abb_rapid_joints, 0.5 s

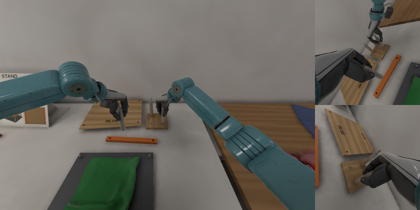R joints 78 5 -48 56 47 -69 0, 684 -27 97, 0 0 -100, 81 59 0, 11, tips 16 33 124, 22 56 125, 3 61 125. L joints 103 46 -83 108 71 -69 41, 558 149 188, 0 0 -100, -91 42 0, 11, tips 16 -33 124, 21 -60 125, 4 -58 125. Torso joints 236. Base. Head 0 36. Camera 186 0 507, 81 0 -58, 0 -100 0
T_ROB_R: MoveAbsJ [78.0,4.5,-47.5,55.5,46.8,-68.7,-0.1], vmax, fine, tool0;
T_ROB_R: g_MoveTo 10.6;
T_ROB_R: Set_thumb [15.6,33.0,124.0];
T_ROB_R: Set_index [21.6,56.3,124.8];
T_ROB_R: Set_middle [3.3,60.8,125.4];
T_ROB_L: MoveAbsJ [102.8,46.0,-83.1,108.2,70.7,-68.6,40.6], vmax, fine, tool0;
T_ROB_L: g_MoveTo 11.2;
T_ROB_L: Set_thumb [15.5,-33.0,124.2];
T_ROB_L: Set_index [20.9,-60.0,125.4];
T_ROB_L: Set_middle [3.5,-58.4,125.1];
Set_torso [236.3];
Set_base [0.0,0.0,0.0];
Set_head [-0.1,35.5];

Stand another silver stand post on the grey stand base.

T_ROB_R: MoveAbsJ [79.1,11.1,-45.6,69.9,49.2,-78.7,4.9], vmax, fine, tool0;
T_ROB_R: g_MoveTo 0.0;
T_ROB_R: Set_thumb [15.7,47.1,119.5];
T_ROB_R: Set_index [20.6,48.9,121.8];
T_ROB_R: Set_middle [4.3,54.3,122.4];
T_ROB_L: MoveAbsJ [103.0,46.0,-83.1,108.3,70.8,-68.7,40.7], vmax, fine, tool0;
T_ROB_L: g_MoveTo 0.0;
T_ROB_L: Set_thumb [17.5,-50.8,118.3];
T_ROB_L: Set_index [20.1,-47.0,120.5];
T_ROB_L: Set_middle [4.1,-52.6,122.3];
Set_base [-0.1,0.2,0.0];
